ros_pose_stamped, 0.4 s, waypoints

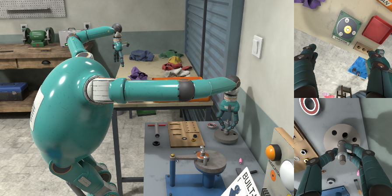R 663 -332 79, 0 0 -100, 75 -66 0, 9, tips 0 -18 144, 12 11 147, -12 6 146. L 363 498 253, 1 0 -100, 0 -100 0, 126, tips 0 75 145, 12 -74 147, -12 -74 147. Base. Camera -145 -1251 726, 35 86 -38, 92 -39 -2
right_pose: {position: {x: 0.6630, y: -0.3325, z: 0.0793}, orientation: {x: -0.911, y: -0.413, z: -0.002, w: 0.000}}
right_gripper: {position: 0.0095}
right_thumb: {thumb_x: 0.0000, thumb_y: -0.0180, thumb_z: 0.1443}
right_index: {index_x: 0.0115, index_y: 0.0112, index_z: 0.1474}
right_middle: {middle_x: -0.0115, middle_y: 0.0059, middle_z: 0.1459}
left_pose: {position: {x: 0.3631, y: 0.4984, z: 0.2526}, orientation: {x: 1.000, y: 0.001, z: 0.004, w: 0.002}}
left_gripper: {position: 0.1261}
left_thumb: {thumb_x: 0.0000, thumb_y: 0.0751, thumb_z: 0.1454}
left_index: {index_x: 0.0115, index_y: -0.0741, index_z: 0.1465}
left_middle: {middle_x: -0.0115, middle_y: -0.0741, middle_z: 0.1465}
base: {forward: 0.0000, left: 0.0000, turn_left: 0.000}

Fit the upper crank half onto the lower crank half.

right_pose: {position: {x: 0.6575, y: -0.3368, z: 0.0925}, orientation: {x: -0.926, y: -0.379, z: -0.004, w: 0.003}}
right_gripper: {position: 0.0000}
right_thumb: {thumb_x: 0.0000, thumb_y: 0.0091, thumb_z: 0.1297}
right_index: {index_x: 0.0115, index_y: -0.0145, index_z: 0.1338}
right_middle: {middle_x: -0.0115, middle_y: -0.0150, middle_z: 0.1349}
left_pose: {position: {x: 0.3621, y: 0.4989, z: 0.2522}, orientation: {x: 1.000, y: 0.001, z: 0.004, w: 0.002}}
